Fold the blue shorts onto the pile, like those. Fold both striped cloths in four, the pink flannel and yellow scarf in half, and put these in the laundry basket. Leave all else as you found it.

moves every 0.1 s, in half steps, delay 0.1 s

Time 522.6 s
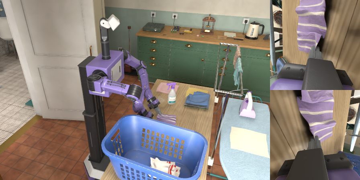C531 R540802602565573479569432477002e498695564 L554802641554572456432568527003e508740745

R490500484499504502500 L506502529501496498500e404556507
R491500487 L504502524501496498500e428538502
R494500489 L503502517e452524500
Le475512497
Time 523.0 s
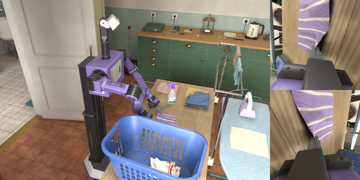C531 R538802600564573477569432476002e497694562 L555802646555572458431568525003e496747746

hold
hold
hold
R500500500500500500510 L500500500501500503510
R500498500500500500511 L500498500502500505511e518492499
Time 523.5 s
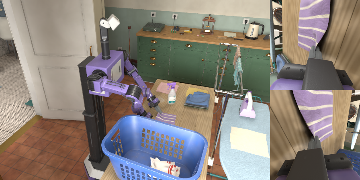C531 R538802599564573477569432476002e497694562 L555802646556571458431568525003e493748746

R498498499 L500498500503500508500e526488501
R497498501500500500503 L498498499504500511503
R495498502 L497498503503498512500e525490498
R492498503 L492498503504494515500e525488498
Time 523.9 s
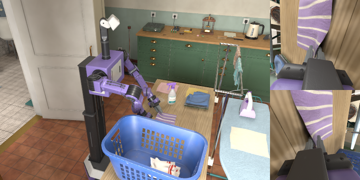C531 R538802599564573477569432476016e497694562 L555802646552575459428564526017e497746746

R481498507 L481498507505492518500e526486501
R472500509500502500503 L473498512508490521500e526484501
R468500512502504501500 L469498514510486522500e526484501
R470498513503510503507 L472494513510484520503e527486495
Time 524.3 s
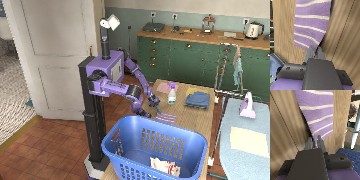C531 R534802600564573477569432475019e497695562 L551801648545582465419554524017e502743746

R475490515505520509500 L478486514514480517500
R480482519509528515508 L485478517515476516500
R487472523510534518500 L489468519517474515500
R491470524510536518508 L492464518518474513505e517506473
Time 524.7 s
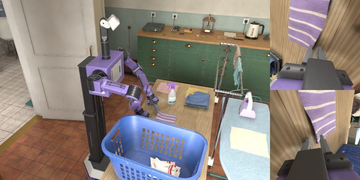C531 R530800603558577473569436466034e497694562 L548799650540589476412544518020e504743744

R497474525510538516500 L497464516518474513500e522504471
R503482523513538515506 L500468513514476513500e527496475
R505490522516538514500 L505474513508478512500e526490486
R510496520516538512507 L504478511501480512500e521484497
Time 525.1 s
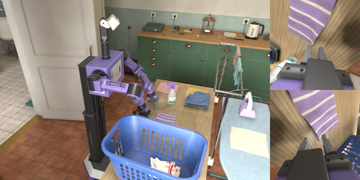C531 R529795607542585466565447445048e498692565 L547793654534594492407535507025e508743740

R511498518517538510500 L504480511497482512500e519482502
R514498517518540508507 L505480509495482511503e517482506
R514498517518540508500 L507480510495484511500e517482506
R517498516517538510506 L507482510498484510500e517482506
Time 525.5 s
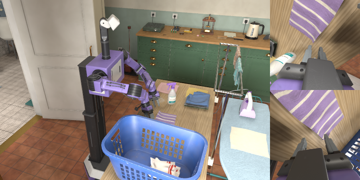C531 R532794612525591468549460423062e498693565 L548788656527596495404527493028e512740740

R517498516517538510500 L507484510498484510500
R517498516518538508506 L505486509498484510500
R517498516516536508500 L506484507498484510500
R517500516516536508505e500516500 L506486507498484510503e514482504
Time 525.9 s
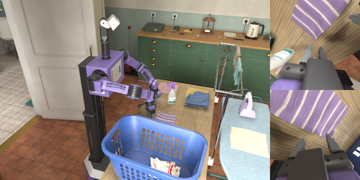C531 R535794615512596474530472409074e498695566 L549785658522598496404521483028e515737741

R517500516516536508500e498518499 L506486507496484509500e516478508
R516502514516534508500e498516499 L506488507496484509500e516476509
R516502514515534505500e498512499 L506488507495486511500e513478510
R515504516515534500504e498512499 L507488508493488510500e510478511
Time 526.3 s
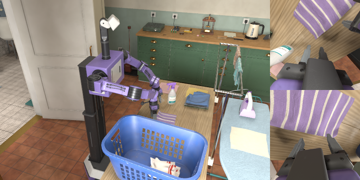C531 R538794618502598483510482402079e498698566 L550783659516599495405514473031e517733742

R515508516514534498500e497514497 L508488506491488509500
R515512516512532497500 L506490505492488507500
R516516514512532499500 L509490504492488507500
R515518516513532500500 L509490504494488508500e505482509
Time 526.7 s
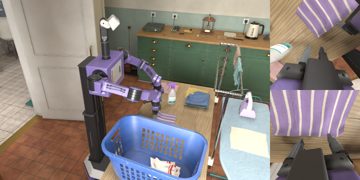C531 R540796621500600491488491401083e498700566 L551781660511599492407507465031e518730744

R516520514514532498500 L509490504494488508500e508478510
R515518511512528497503 L509492504494490508500e508478510
R509514509508520497500 L505496503495494506500
hold
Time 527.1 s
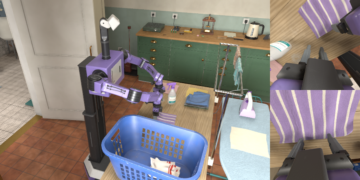C531 R543800623500600499468499405083e498703566 L553779661507599488409501458031e519727746

L500498500
hold
hold
L500500500
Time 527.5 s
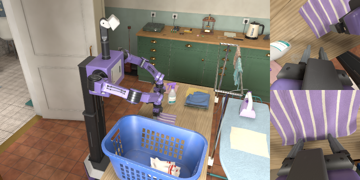C531 R544800623500600500466500406086e498703567 L553779661506599488409500457031e519727746

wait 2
R501510498
R502522496
R502526496
R501522498
